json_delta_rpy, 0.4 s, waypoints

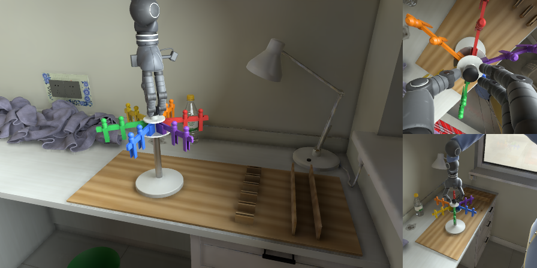R 687 -266 285, 0 0 -100, -79 -61 0, 33, tips 0 -29 177, 15 27 178, -15 27 178. Base. Camera -56 -615 558, 88 24 -41, 25 -97 -1

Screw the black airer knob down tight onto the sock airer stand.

{"arm": {"position": {"x": -1.7, "y": 1.2, "z": 0.6}, "rotation": {"roll": -0.2, "pitch": -0.3, "yaw": 45.9}, "grip": 0.21, "thumb": {"thumb_x": 0.0, "thumb_y": 0.1, "thumb_z": 0.1}, "index": {"index_x": 0.0, "index_y": 0.1, "index_z": -0.1}, "middle": {"middle_x": 0.0, "middle_y": -0.3, "middle_z": 0.7}}}
